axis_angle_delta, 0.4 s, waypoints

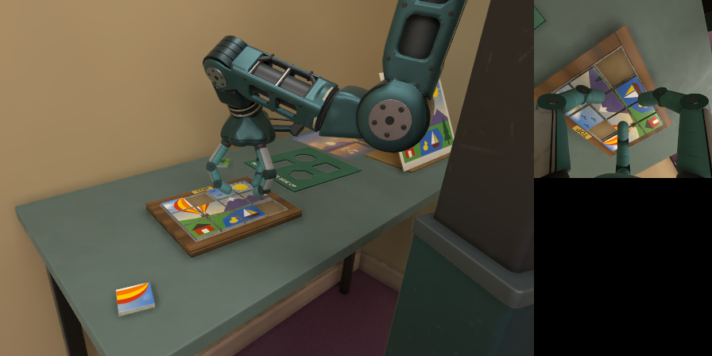R 309 161 55, -14 3 -99, -72 68 12, 54, tips 0 -37 143, 28 16 139, -32 19 143. Base. Camera -304 357 376, 85 -33 -42, -34 -94 4

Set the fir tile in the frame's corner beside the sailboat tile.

position: 16.3 0.5 1.2; rotation: 0.76 -0.52 -0.39 19.2; gripper: 5.6; thumb: 0.0 0.0 0.0; index: 0.4 0.2 0.3; middle: 0.1 -0.1 -0.2
